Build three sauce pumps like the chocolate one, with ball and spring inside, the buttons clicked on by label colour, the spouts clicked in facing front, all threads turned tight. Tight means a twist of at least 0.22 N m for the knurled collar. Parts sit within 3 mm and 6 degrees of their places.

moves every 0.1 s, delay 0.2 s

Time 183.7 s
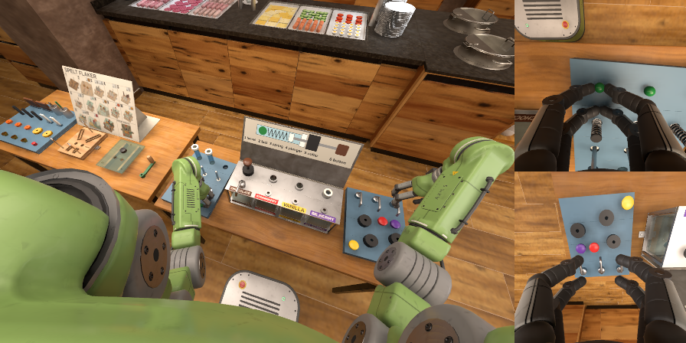C556 R623649317500600500405500532046t518469647i518531646m482531646r482469646e576610261 L440698342500600500405500532010t518512646i518485646m482494643r482506643e454632266

L503489500m500508497
L507477503
L516463508
L524453512
L529448514
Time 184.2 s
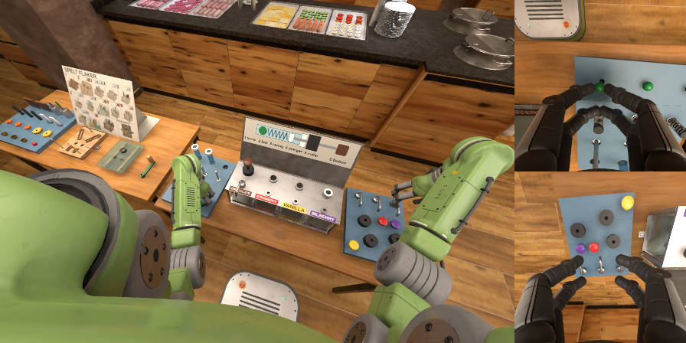C556 R623649317500600500405500532046t518469647i518531646m482531646r482469646e576610261 L443692343500600500405499532010t518512646i518485646m482494643r482506643e455630267

L530446515
L530446515
L530447514
L534450512
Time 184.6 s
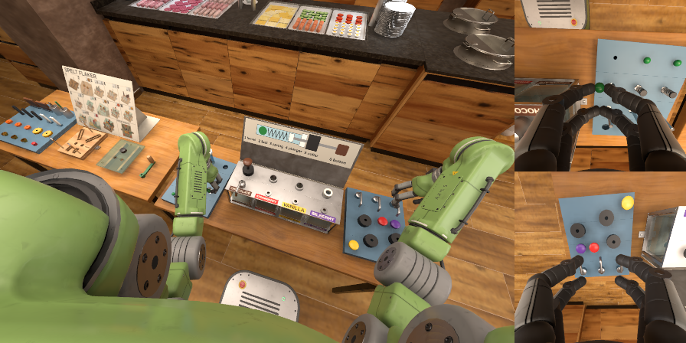C556 R623649317500600500405500532046t518469647i518531646m482531646r482469646e576610261 L455669349499600501405499532010t518512646i518485646m482494643r482506643e456622275

L540455510
L549470504
L558485499
L561497494
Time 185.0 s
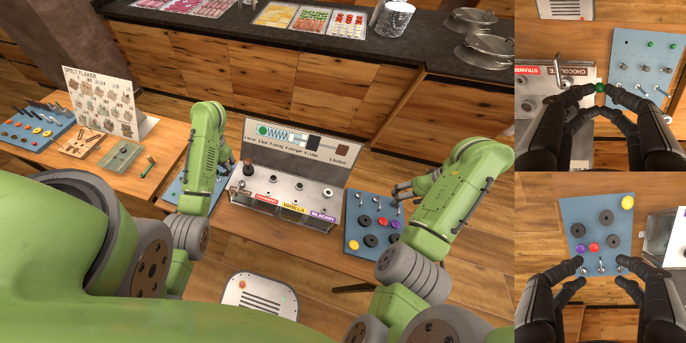C556 R623649317500600500405500532046t518469647i518531646m482531646r482469646e576610261 L472648355499600501405499532010t518512646i518485646m482494643r482506643e461611283

L561504492e520501507
L561508491e520498507
L560510490e522500507
L560512490e525504508
